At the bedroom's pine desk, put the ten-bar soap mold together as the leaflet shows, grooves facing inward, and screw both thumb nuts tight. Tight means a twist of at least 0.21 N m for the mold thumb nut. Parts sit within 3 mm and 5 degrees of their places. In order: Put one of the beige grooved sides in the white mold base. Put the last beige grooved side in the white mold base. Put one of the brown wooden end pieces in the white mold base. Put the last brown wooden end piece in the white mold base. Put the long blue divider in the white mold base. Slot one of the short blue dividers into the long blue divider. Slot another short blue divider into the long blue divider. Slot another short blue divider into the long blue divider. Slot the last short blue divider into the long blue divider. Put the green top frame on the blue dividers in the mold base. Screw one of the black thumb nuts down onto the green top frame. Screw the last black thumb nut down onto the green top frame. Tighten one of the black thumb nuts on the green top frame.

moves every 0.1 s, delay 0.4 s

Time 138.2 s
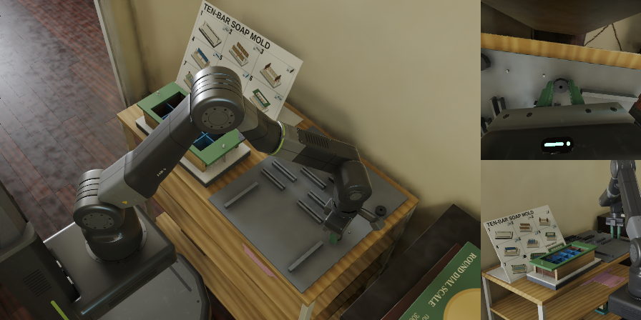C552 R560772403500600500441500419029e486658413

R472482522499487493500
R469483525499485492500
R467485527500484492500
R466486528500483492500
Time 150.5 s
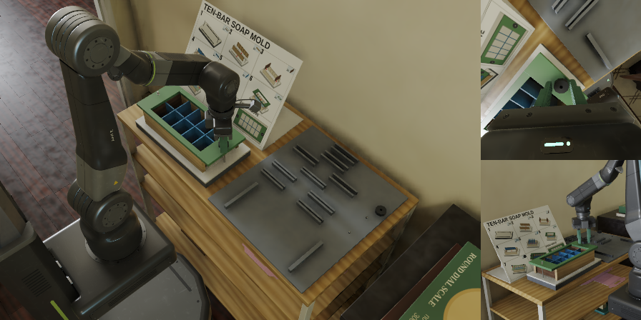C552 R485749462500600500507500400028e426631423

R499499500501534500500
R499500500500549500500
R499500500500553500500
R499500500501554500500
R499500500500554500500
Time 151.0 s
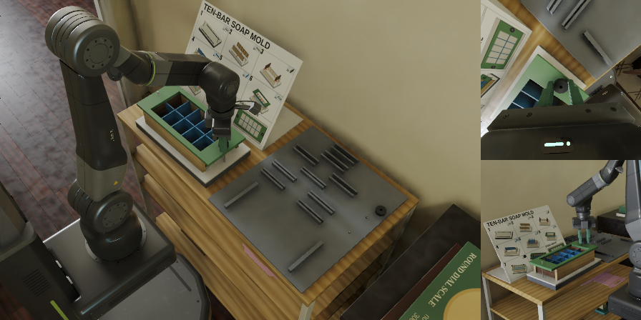C552 R485749462500600500483500402028e426631423

R499500500500554500500
R500500500500554500500
R500500500500554500500
R500500500500553499500
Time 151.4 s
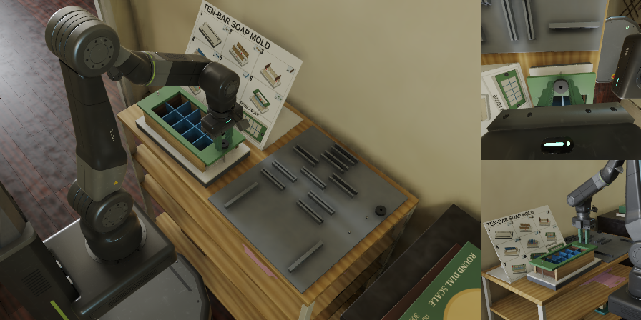C552 R485749462500600500416500445028e426631423

R500500500500553500500
R500500500500554500500
R500500500500554499500
R500500500500554499500
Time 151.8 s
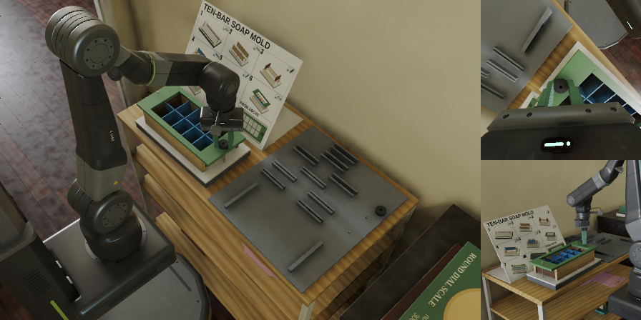C552 R485749462500600500403500524028e426631423

R500500500500554500500
R500500500500554500500
R500500500500554499500
R500500500500554499500
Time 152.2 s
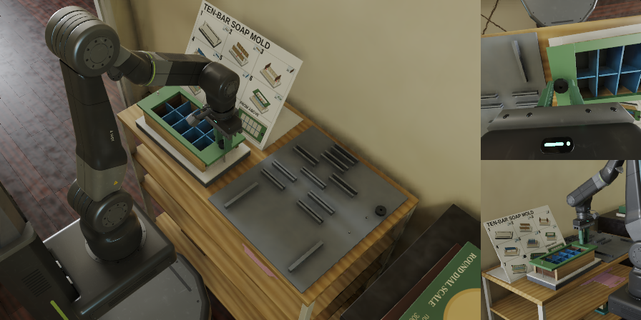C552 R485749462500600500451500587028e426631423

R500500500500554500500
R500500500500554500500
R500500500500553500500
R500500500500553500500
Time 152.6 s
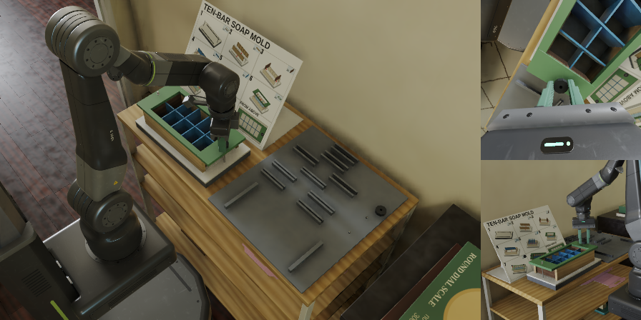C552 R485749462500600500531500595028e426631423

R500500500500554500500
R500500500500554500500
R500500500500554500500
R500500500500554500500
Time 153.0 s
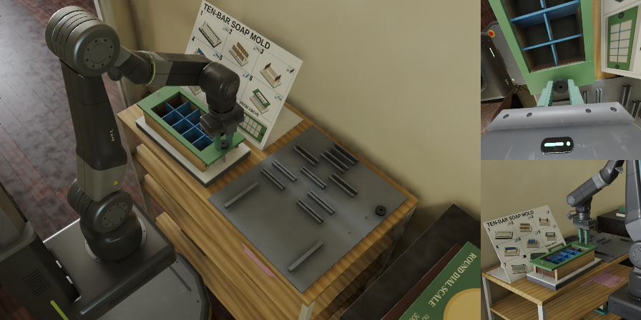C552 R485749462500600500591500543028e426631423

R499500500500542500500
R499500500500520500500
hold
hold
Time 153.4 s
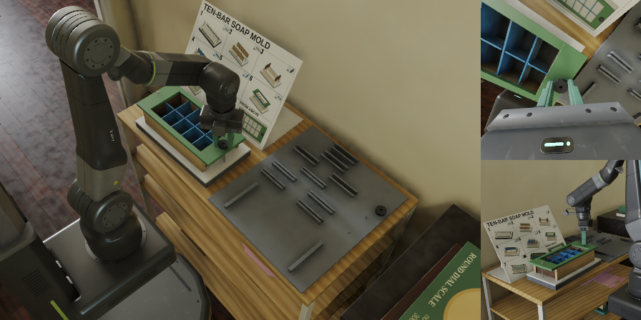C552 R485750462500600500593500462028e426631423

R500500500500500500515
R500500500500500500509
hold
hold
hold
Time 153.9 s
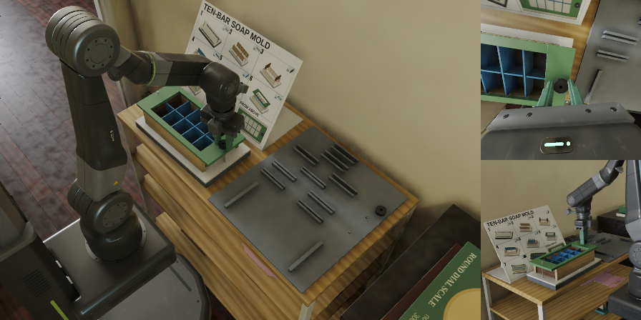C552 R485750462500600500585500447028e426631423

hold
R499499499500496500500
R499499499500477500500
R500500500500458500500
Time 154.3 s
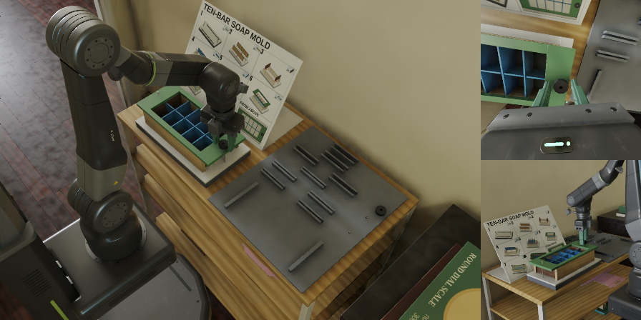C552 R485750462500600500585500447037e426631423

R500500500500449500500
R500500500500447500500
R499500499500447500500
R499500499500447500500
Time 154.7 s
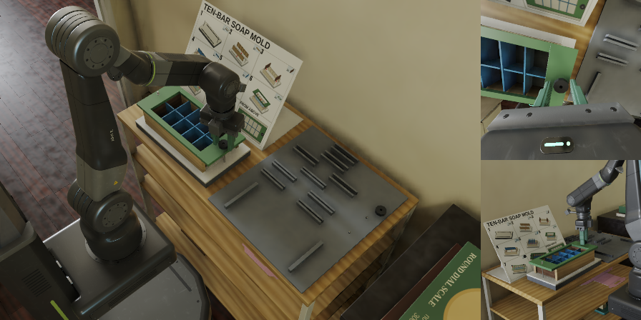C552 R485749462500600500595500468037e426631423

R500499500500447500500
R500499500500447500500
R500500500500447500500
R500500500500448500500
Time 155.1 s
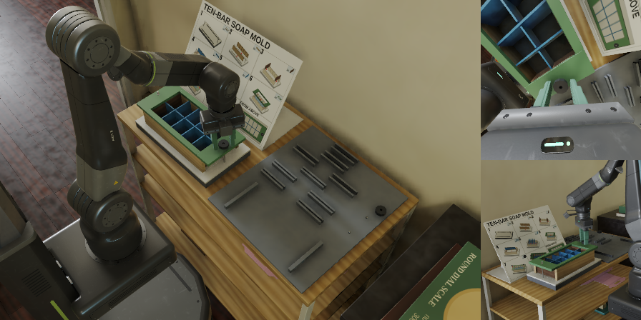C552 R485750462500600500589500546037e426631423

R500500500500448500500
R499499499500447500500
R499499499500447500500
R500500500500447500500
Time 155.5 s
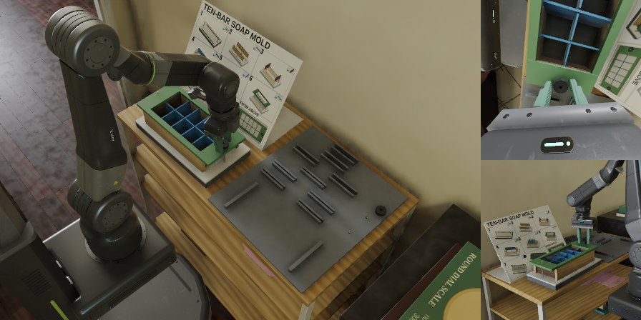C552 R485750462500600500528500596037e426631423

R500500500500447500500
R500500500500447500500
R500500500500447500500
R500500500500448499500
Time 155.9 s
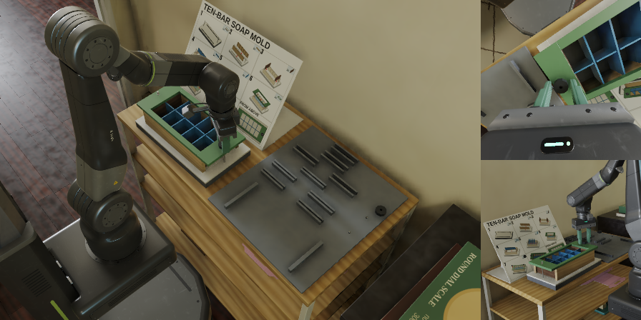C552 R485749462500600500450500587037e426631423

R499499499500448499500
R499499499500447500500
R500500500499447500500
R500500500500447500500
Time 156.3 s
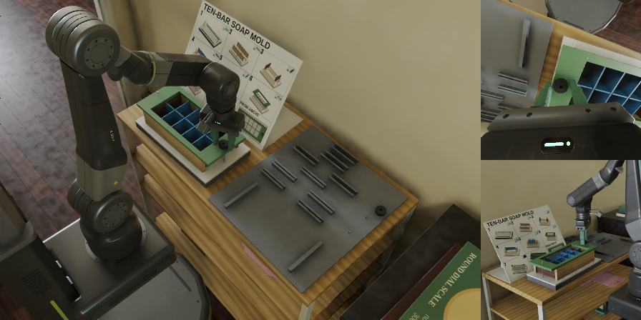C552 R485750462500600500406500533037e427631423

R500499500500447500500
R500499499500447500500
R499500500500447500500
R499500500500447500500
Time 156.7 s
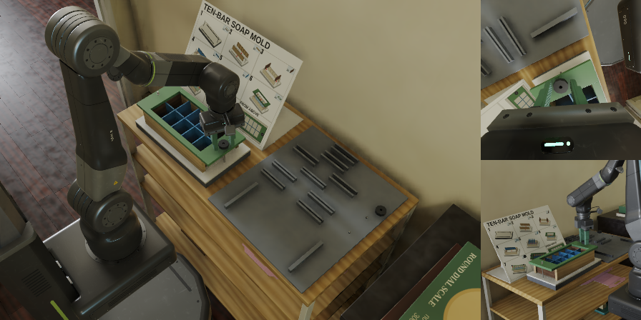C552 R485750462500600500416500446037e426631423

R500500500500447500500
R500500499500451500500
R500500499500470500500
hold
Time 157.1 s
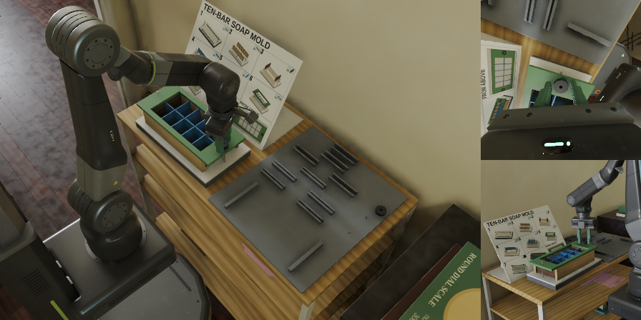C552 R485750462500600500481500402037e426631423

hold
R499499500500500500463
hold
hold
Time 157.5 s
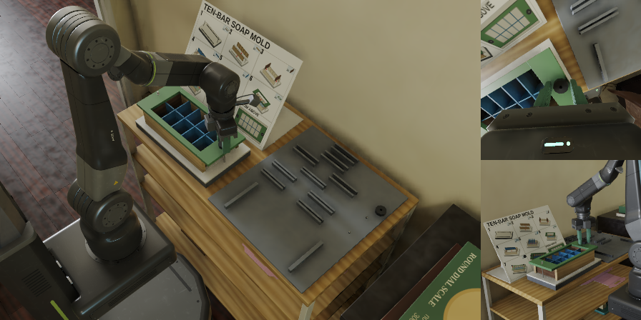C552 R485750462500600500536500407037e427631423

hold
hold
hold
R500500500500504500500
R500500500500522500500
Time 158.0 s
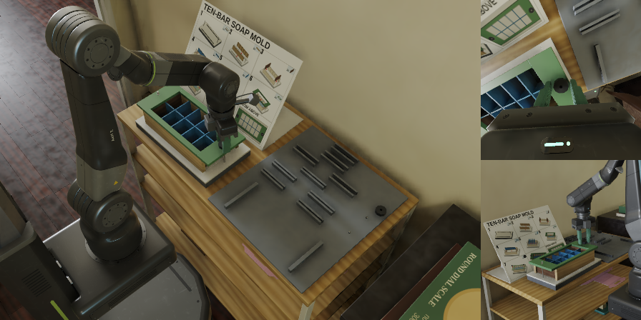C552 R485750462500600500537500407029e426631423

R500500500500542499500
R500500500500551499500
R500500500500553500500
R500500500500553500500
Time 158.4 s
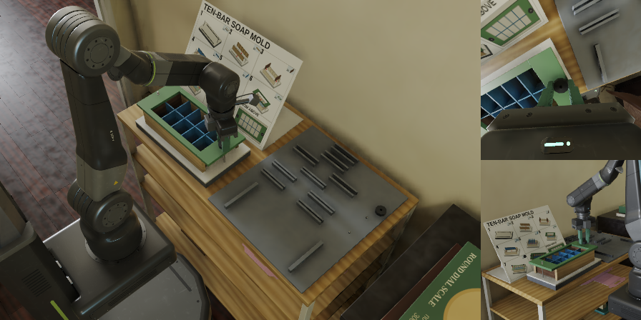C552 R485750462500600500531500405028e426631423

R500500500500553499500
R500500500500553499500
R500500500500553500500
R500500499500553500500
